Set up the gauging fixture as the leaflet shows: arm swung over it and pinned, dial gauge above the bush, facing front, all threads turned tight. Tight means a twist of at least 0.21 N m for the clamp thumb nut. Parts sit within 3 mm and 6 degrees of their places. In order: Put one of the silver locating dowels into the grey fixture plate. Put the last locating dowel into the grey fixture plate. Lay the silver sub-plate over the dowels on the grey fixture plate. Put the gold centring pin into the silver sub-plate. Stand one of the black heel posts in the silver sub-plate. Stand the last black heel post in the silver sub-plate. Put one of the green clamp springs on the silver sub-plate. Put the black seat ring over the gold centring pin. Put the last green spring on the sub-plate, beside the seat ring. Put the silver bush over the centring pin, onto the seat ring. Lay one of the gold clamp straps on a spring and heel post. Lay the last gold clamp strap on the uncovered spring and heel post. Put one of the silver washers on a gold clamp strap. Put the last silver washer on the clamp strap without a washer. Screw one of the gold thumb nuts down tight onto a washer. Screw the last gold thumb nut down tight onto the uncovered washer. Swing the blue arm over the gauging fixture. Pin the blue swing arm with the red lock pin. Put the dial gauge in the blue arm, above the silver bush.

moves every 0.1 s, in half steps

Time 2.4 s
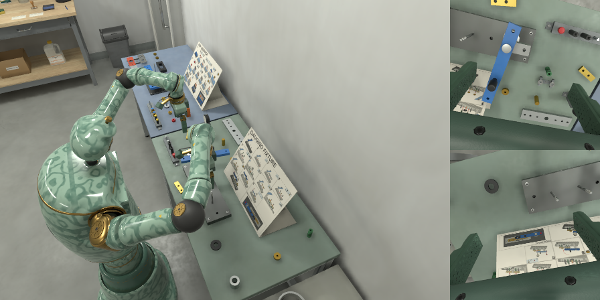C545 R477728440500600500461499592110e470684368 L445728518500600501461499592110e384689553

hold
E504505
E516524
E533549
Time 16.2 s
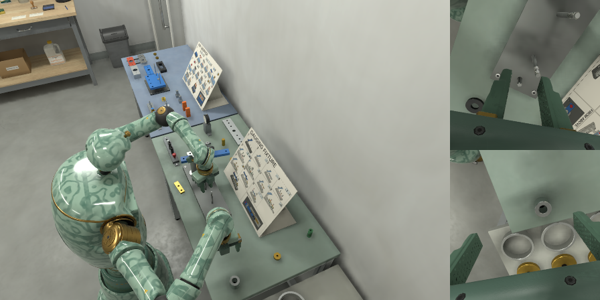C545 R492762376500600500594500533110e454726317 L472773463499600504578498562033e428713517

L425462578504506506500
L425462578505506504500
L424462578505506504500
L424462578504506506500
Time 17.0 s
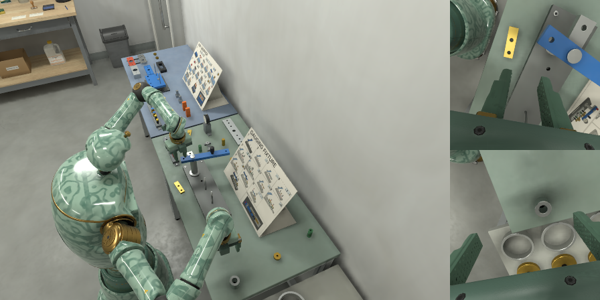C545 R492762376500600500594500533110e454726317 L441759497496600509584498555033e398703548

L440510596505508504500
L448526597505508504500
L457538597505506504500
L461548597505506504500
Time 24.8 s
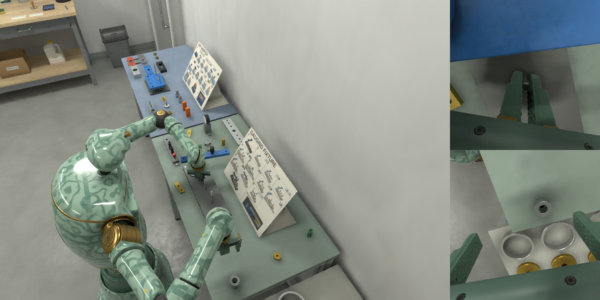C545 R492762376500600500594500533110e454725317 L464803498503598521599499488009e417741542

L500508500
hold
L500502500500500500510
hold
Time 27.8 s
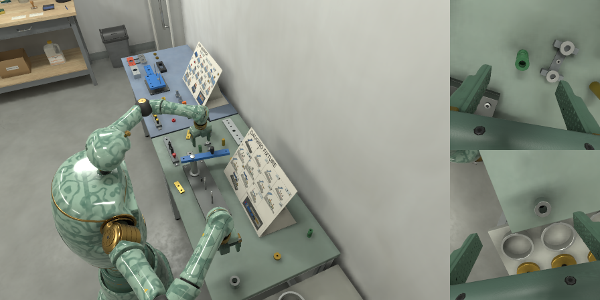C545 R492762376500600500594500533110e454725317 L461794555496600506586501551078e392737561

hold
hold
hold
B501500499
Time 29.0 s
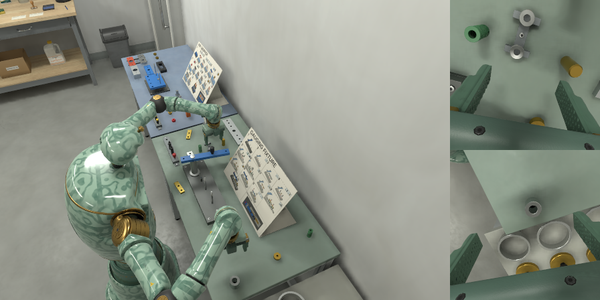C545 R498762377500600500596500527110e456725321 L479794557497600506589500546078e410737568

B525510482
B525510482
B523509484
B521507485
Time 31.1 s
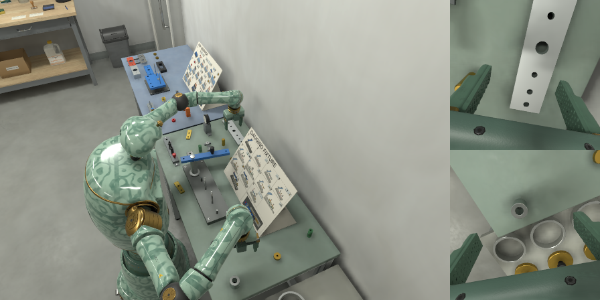C545 R507762378500600500598500519110e461725326 L506795590497600506592501538078e437740574

L505562562
L503546532
L501516511
hold
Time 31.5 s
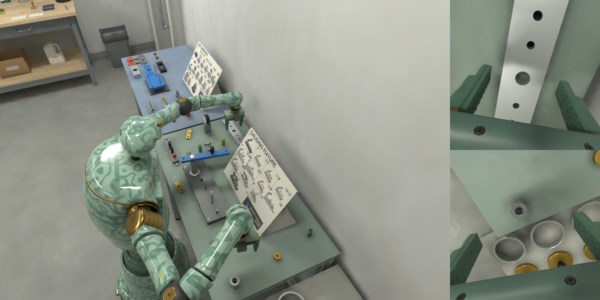C545 R507762379500600500598500519110e461725326 L507803598497600506592501538078e440744571

hold
L498518501
L496534501
L496536499
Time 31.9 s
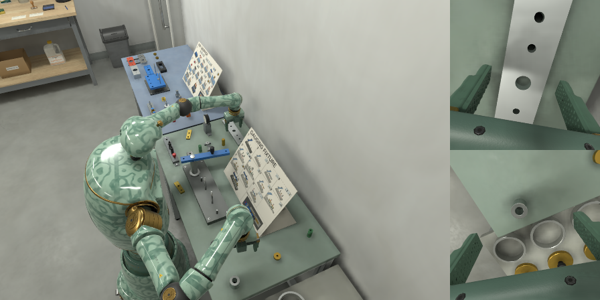C545 R507762379500600500598500519110e461725326 L506807598497600506593501538078e440746572

L498526499
L498514499
hold
hold
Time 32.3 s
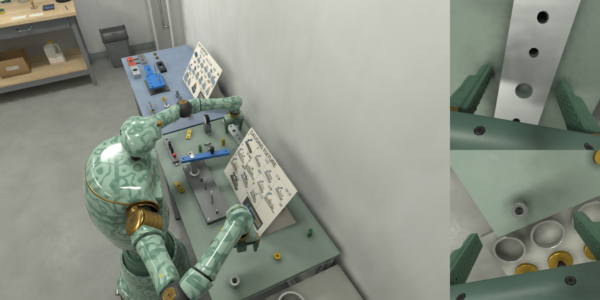C545 R507762379500600500598500519110e461725326 L506811598497600506592500538078e440748571

L500498500501500498460
L500498500501500498460
L498498499500500500460
L498498499500500500490
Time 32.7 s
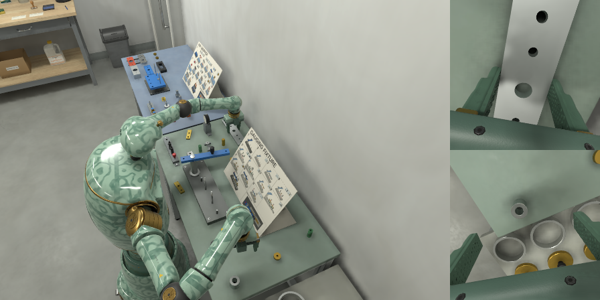C545 R507762379500600500598500519110e461725326 L506811598497600507592500538056e440748571

L498498499500500500490
L498498499500500500490
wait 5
L500498500
hold
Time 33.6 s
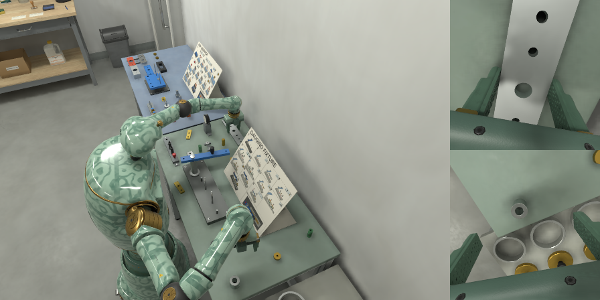C545 R507762379500600500598500519110e461725326 L506811598497600507592500538056e439748572

hold
L500458500
L501418498e495458509
L497392495e490444512
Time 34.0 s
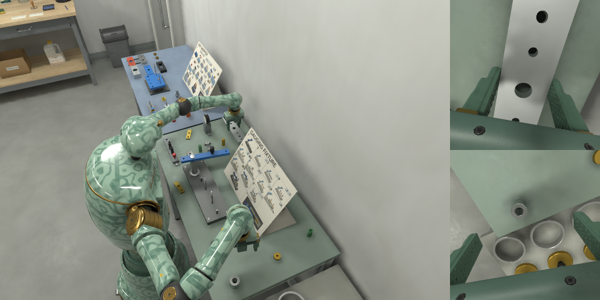C545 R507762379500600500598500519110e461725326 L507805598497600507592500538056e439744573

L493388488
L485392471
L477402450
L468418431
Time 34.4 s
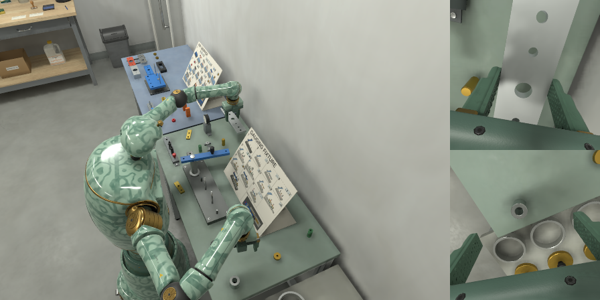C545 R507762379500600500598500519110e461725326 L504782592498600507592499538056e434734576

L461432418
L457444409
L456448406
L456450406
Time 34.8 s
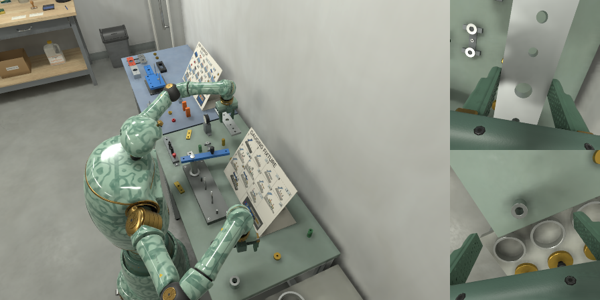C545 R507762379500600500598500519110e461725326 L495770574498600507592499538056e426727580

L456450405
L456452405
L456452405
L454452404
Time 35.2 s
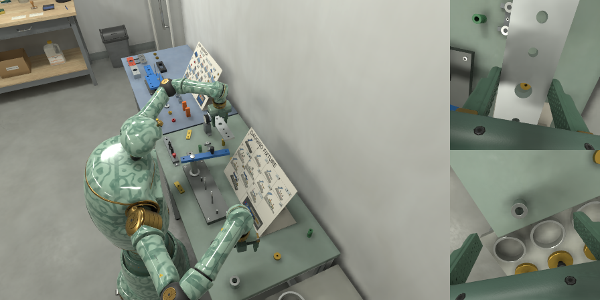C545 R507762379500600500598500519110e461725326 L486760554498600507592499538056e423720580

L454452406499500502500
L454452406
L456452405
L460460399
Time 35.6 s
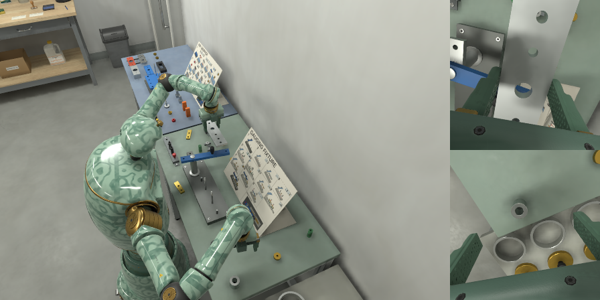C545 R507762379500600500598500519110e461725326 L477751534498600507592499538056e424709576

L463470396
L470486392
L479504390498500501500
L491524393
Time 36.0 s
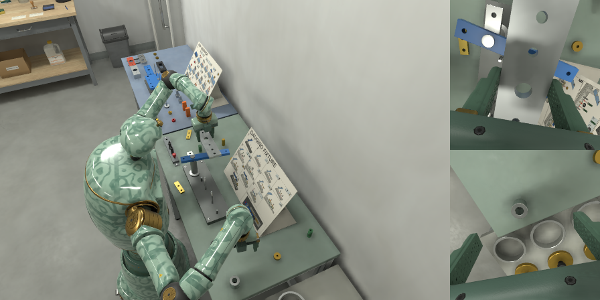C545 R507762379500600500598500519110e461725326 L471749512498600507592499539056e432701567

L498538398
L503548401
L506554404
L507562408
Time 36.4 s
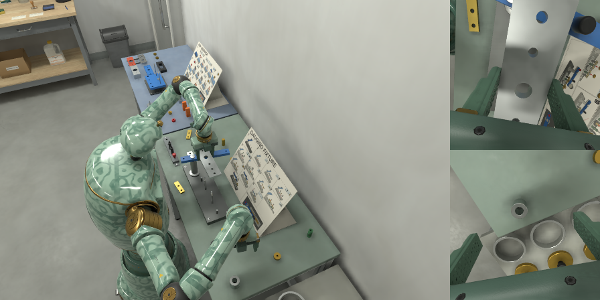C545 R507762379500600500598500519110e461725326 L472759491497600507592500539056e446701554

L507570417
L504582433
L503586453498498499500
L499556475
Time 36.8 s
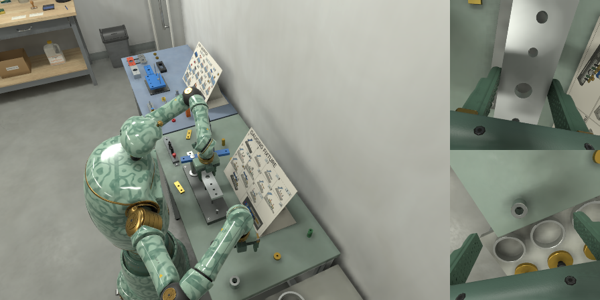C545 R507762378500600500598500519110e461725326 L474776477497600507592500539056e458710542

L498518491
hold
hold
L498498499
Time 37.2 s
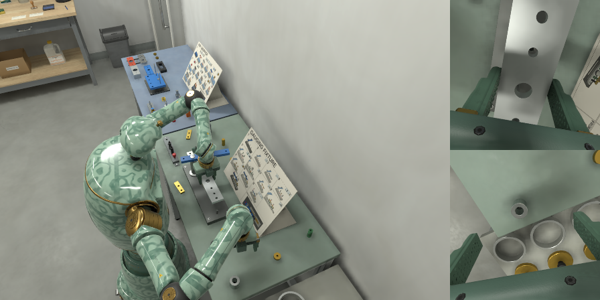C545 R507762379500600500598500519110e461725326 L474779476497600507592500539056e459712541

L498502499500502500500
L499506498
L499508498498502499500
L499508498
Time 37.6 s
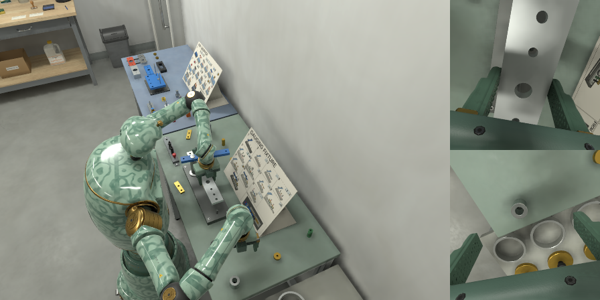C545 R507762378500600500598500519110e461725326 L474781476498600506592500538056e460713541

L498506499
L500504500
L498504499
L498504499
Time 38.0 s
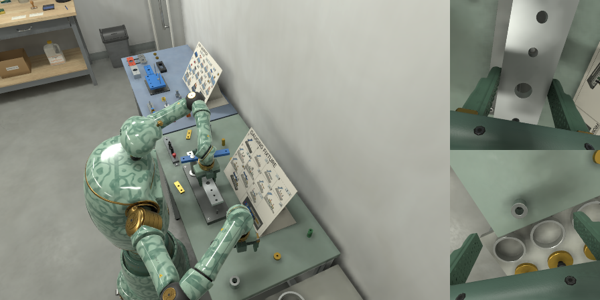C545 R507762378500600500598500519110e461725326 L474782476498600506592500538056e460714542

L498506499
L500508500
L500508500
L498508499
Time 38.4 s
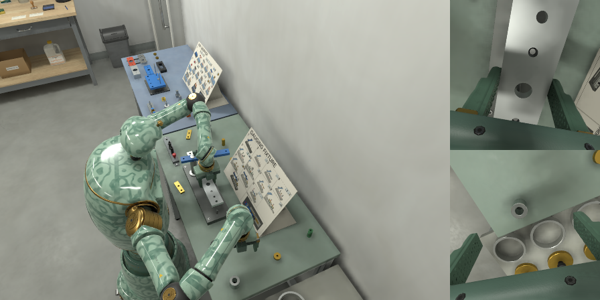C545 R507762379500600500598500519110e461725326 L474785476498600506592500538056e461716542

L498508499
L498508499
L498508499
L498508499
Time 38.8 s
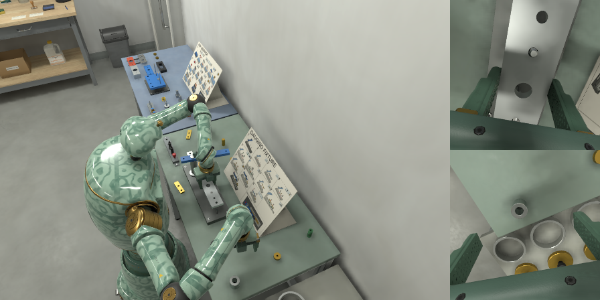C545 R507762379500600500598500519110e461725326 L474787476498600506592500538056e461717541

L500508500
L500506500
L498504499
L498502499
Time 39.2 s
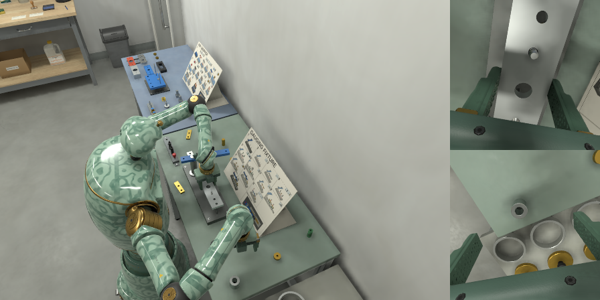C545 R507762379500600500598500519110e461725326 L474789476498600506592500538056e462719541

L498504499
L500506500
L500508500
L498508499
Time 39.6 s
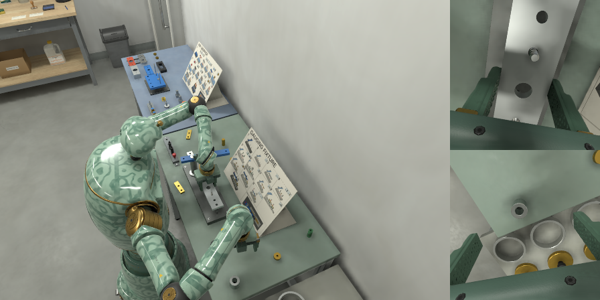C545 R507762379500600500598500519110e461725326 L474791476498600506592500538056e462720541

L498508499
L498508499
L499508502
L499508502
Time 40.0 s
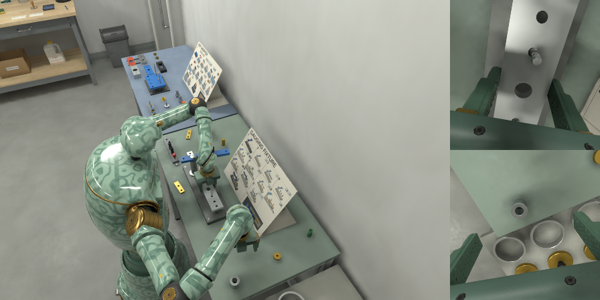C545 R507762379500600500598500519110e461725326 L474794476498600506593500538056e462722541

L498508499
L498508499
L498508499
L500508500
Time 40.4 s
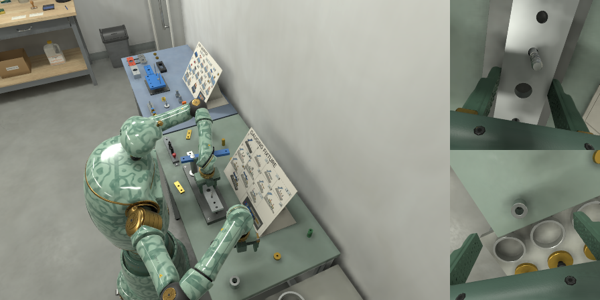C545 R507762378500600500598500519110e461725326 L474796476498600506593500538056e463724541

L498508499
L498506499
L498506499
L500504500
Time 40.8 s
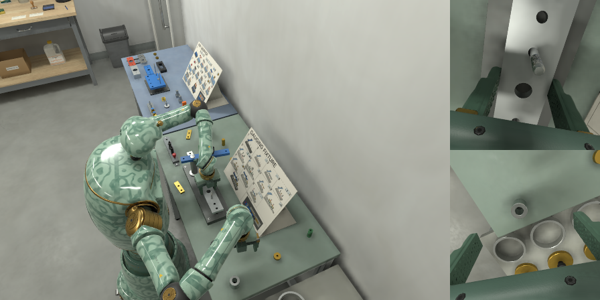C545 R507762379500600500598500519110e461725326 L474798476498600506593500538056e463725541

L500504500
L498504499
L498506499
L498508499
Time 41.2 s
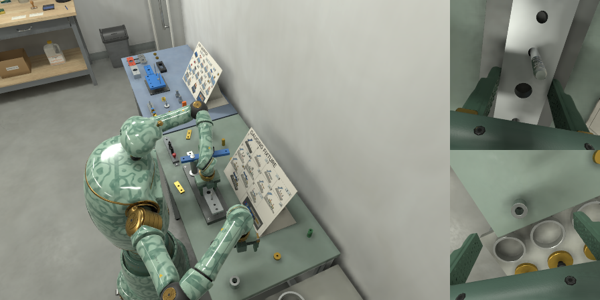C545 R507762379500600500598500519110e461725326 L474800476498600506593500538056e463726541

L500508500
L500508500e501516502
L498508499
L498508499
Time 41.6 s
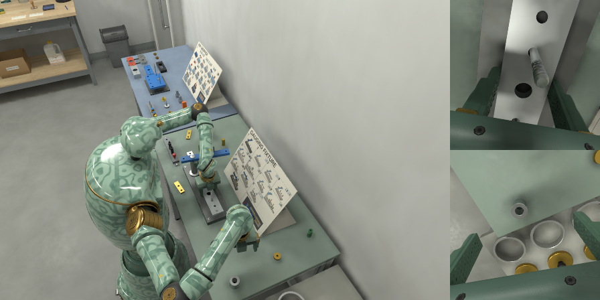C545 R507762379500600500598500519110e461725326 L474803476498600506592500538056e464729541

L498508499
L498508499
L498506499
hold
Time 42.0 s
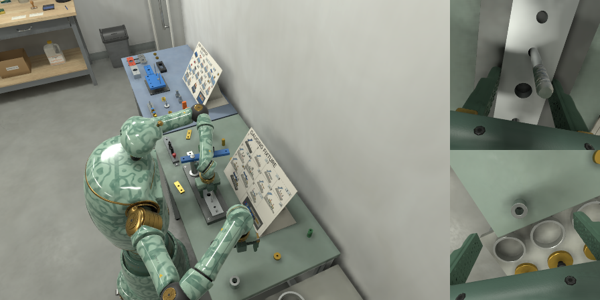C545 R507762379500600500598500519110e461725326 L474805476498600506592500538056e464731541

L500502500500500500510
L500502500502500501508
hold
L500500500500500500500
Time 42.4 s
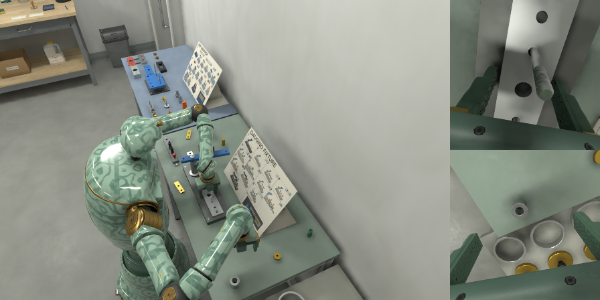C545 R507762379500600500598500519110e461725326 L474805476498600505592500538064e464731541

hold
hold
hold
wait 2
L498460499
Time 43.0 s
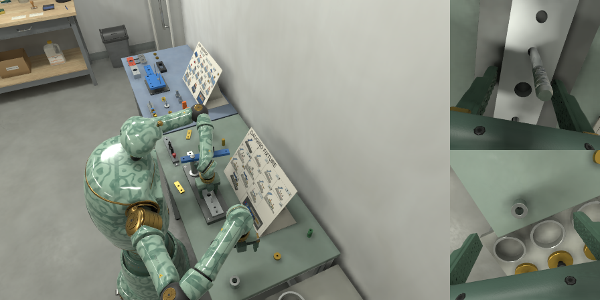C545 R507762379500600500598500519110e461725326 L474805476498600505592500538064e464731541

L500420500500500500500
L501398502
L504392509498500499477
L515394529
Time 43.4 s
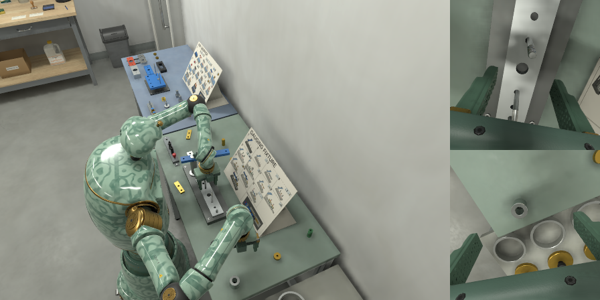C545 R507762378500600500598500519110e461725326 L475785476499600504592499538064e460717543

L526404549
L535418566
L542432578500500500500
L546442586
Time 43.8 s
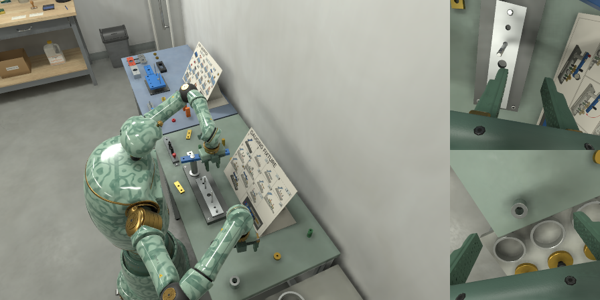C545 R507762378500600500598500519110e461725326 L482768489499600503592500538041e452709552

L549448591500500500500
L549452593498500499500
L546458596
L540474603
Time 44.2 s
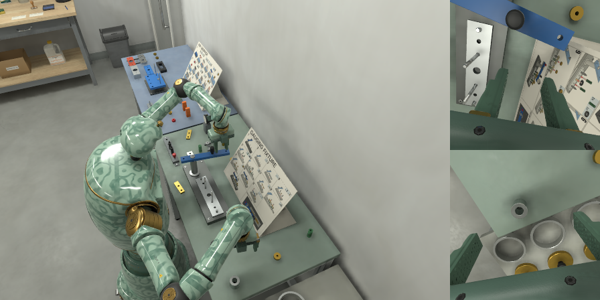C545 R507762379500600500598500519110e461725326 L492757508499600502592500538041e444708561

L532494609501500498500
L519520609
L508542606
L498558597500500500500
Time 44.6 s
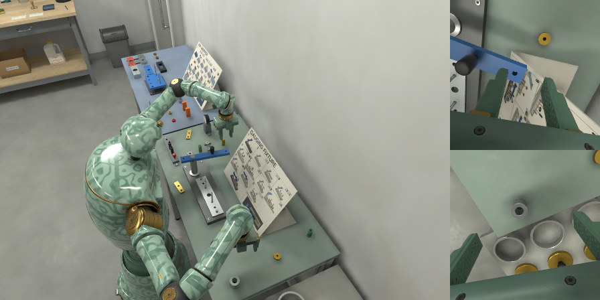C545 R507762379500600500598500519110e461725326 L496760531499600501593500538041e437715570

L491568591
L488572588501500498500
L488572588
L488572588501500498500
